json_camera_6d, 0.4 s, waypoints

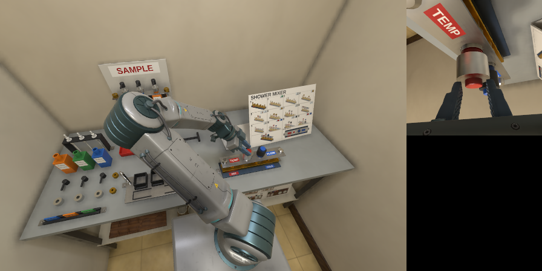R 207 65 721, 72 55 42, 18 -74 65, 33. Base. Head -12 49. Camera 735, 0 -66 -75
{"arm": {"position": [0.207, 0.065, 0.721], "rotation": [-0.669, 0.393, 0.631, 0.180, -0.739, 0.650], "gripper": 0.033}, "base": [0.000, 0.000, 0.000], "head": [-0.205, 0.850]}

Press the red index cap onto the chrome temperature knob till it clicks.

{"arm": {"position": [0.210, 0.066, 0.720], "rotation": [-0.836, 0.233, 0.496, 0.180, -0.738, 0.651], "gripper": 0.033}, "base": [0.000, 0.000, 0.000], "head": [-0.206, 0.850]}
